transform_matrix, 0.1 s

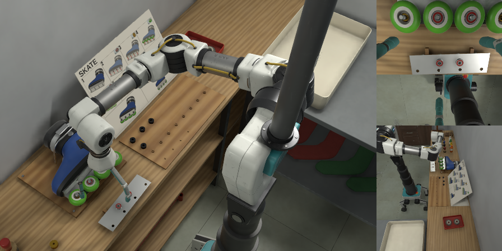R 422 148 121, 0 0 -100, -51 -86 0, 150, tips 0 -82 200, 70 41 200, -71 41 200. Base. Camera -178 689 1487, 30 -52 -80, -84 -55 4
matrix: 0.861 -0.509 -0.003 0.422 -0.509 -0.861 0.000 0.148 -0.002 0.001 -1.000 0.121; gripper: 0.150; thumb: 0.000 -0.082 0.200; index: 0.070 0.041 0.200; middle: -0.071 0.041 0.200
base: 0.000 0.000 0.000

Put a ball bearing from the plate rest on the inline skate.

matrix: 0.861 -0.509 -0.003 0.420 -0.509 -0.861 0.000 0.148 -0.003 0.001 -1.000 0.118; gripper: 0.131; thumb: 0.000 -0.070 0.200; index: 0.060 0.035 0.200; middle: -0.062 0.035 0.200
